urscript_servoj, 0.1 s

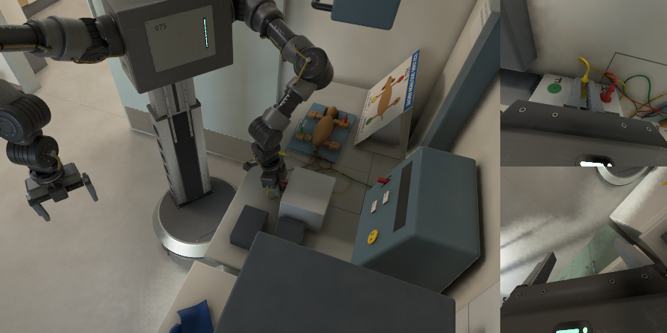R joints -37 125 18 117 -56 15 138, 419 -474 1129, 0 0 -100, 0 100 0, 110. L joints 84 6 -127 91 -62 -20 -146, 512 137 886, 23 17 -96, -60 80 0, 11. Torso joints 879. Base. Camera 1101 -346 1873, -56 35 -75, 52 86 1
servoj([-0.6406, 2.1893, 0.3130, 2.0371, -0.9823, 0.2532, 2.4093]) # right
rq_move(0) # right
servoj([1.4635, 0.0988, -2.2158, 1.5863, -1.0757, -0.3561, -2.5489]) # left
rq_move(228) # left
set_torso([0.879])
set_base([0.000, 0.000, 0.0000])

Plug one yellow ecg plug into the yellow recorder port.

servoj([-0.6447, 2.1930, 0.3155, 2.0345, -0.9809, 0.2548, 2.4109]) # right
servoj([1.4652, 0.1078, -2.2198, 1.5640, -1.0633, -0.3472, -2.5780]) # left
rq_move(254) # left
set_base([0.000, 0.000, -0.0002])
